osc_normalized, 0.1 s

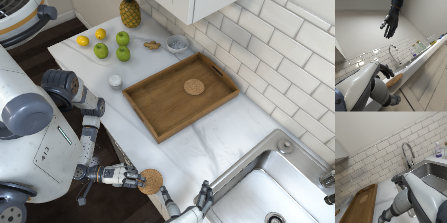R 453 -44 1180, -12 90 -42, 98 18 10, 96, tips 15 -12 123, 21 106 124, 4 106 125, -13 107 122, -28 104 102. L 288 22 915, 80 3 -60, -60 -2 -80, 53, tips 15 -8 124, 24 -73 125, 6 -78 125, -10 -40 66, -21 -39 60. Camera 426 -228 1837, -6 54 -84, 99 12 0

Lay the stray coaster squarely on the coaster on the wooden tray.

[0.000, 0.000, 0.000, 0.000, 0.000, 0.000, -1.00, 0.000, 0.000, 0.000, 0.000, 0.000, 0.000, 0.000, 0.000, 0.000, 0.000, 0.000, 0.000, 0.000, 0.000, 0.000, 0.009, 0.003, -0.002, 0.007, -0.010, -0.001, 0.36, 0.000, -0.021, 0.000, 0.000, 0.022, 0.000, 0.000, 0.025, 0.000, 0.000, 0.000, 0.000, 0.000, 0.000, 0.000]
